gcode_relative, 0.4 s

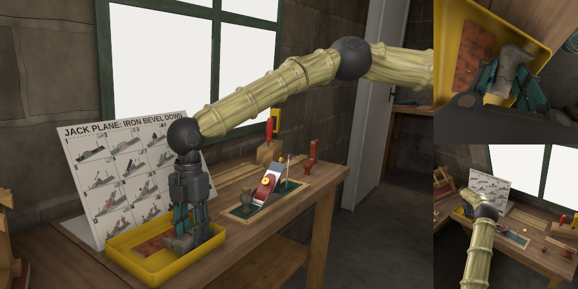R 937 13 32, -9 8 -99, -94 33 11, 38. Base. Camera 773 658 426, 17 -95 -26, -98 -18 3

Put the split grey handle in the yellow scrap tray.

G91 G1 X-0.5 Y-0.1 Z-4.5 A0.0 B0.0 C0.0 S25.5
